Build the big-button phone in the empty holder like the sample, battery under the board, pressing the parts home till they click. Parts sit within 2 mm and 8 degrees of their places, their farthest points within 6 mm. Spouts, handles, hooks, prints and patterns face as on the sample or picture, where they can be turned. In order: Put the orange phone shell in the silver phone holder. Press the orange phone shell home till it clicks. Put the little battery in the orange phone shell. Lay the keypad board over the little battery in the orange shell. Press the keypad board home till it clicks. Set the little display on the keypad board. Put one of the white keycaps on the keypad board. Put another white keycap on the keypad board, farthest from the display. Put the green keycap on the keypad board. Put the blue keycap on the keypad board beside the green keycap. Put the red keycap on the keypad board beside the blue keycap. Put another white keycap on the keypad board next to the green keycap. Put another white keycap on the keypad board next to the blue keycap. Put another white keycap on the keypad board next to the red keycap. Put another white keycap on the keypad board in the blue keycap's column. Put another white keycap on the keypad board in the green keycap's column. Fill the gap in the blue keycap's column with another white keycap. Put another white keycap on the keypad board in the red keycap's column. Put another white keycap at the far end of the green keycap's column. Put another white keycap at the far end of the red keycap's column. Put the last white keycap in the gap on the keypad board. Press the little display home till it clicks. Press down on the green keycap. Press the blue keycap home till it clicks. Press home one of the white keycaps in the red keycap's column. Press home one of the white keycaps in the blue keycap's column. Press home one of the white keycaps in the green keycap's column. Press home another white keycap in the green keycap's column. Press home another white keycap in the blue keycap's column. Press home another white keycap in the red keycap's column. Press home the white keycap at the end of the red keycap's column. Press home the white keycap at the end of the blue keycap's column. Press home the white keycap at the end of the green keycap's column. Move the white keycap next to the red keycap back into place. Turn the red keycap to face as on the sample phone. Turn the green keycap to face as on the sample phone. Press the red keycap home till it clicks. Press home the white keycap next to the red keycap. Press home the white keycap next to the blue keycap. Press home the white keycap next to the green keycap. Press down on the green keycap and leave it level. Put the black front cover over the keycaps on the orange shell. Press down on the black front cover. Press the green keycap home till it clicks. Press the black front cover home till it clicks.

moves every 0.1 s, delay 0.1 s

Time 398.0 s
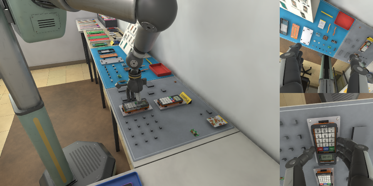C534 R493629419500600500463500593057t500461645i523536646m500535646r477535647e509513360 L484531540500600499565499424126t500576645i523426647m500426647r477426647e408451535

hold
R499499500
hold
hold
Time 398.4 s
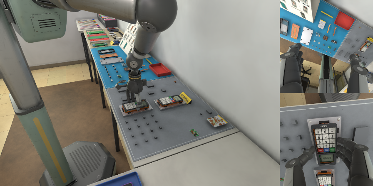C534 R493630419500600500464500593057t500461645i523536646m500535646r477535647e509514360 L484532541500600499565499424126t500576645i523426647m500426647r477426647e408451535

R499501501500499499500
R499503502
R499504501501499499500
R498503500
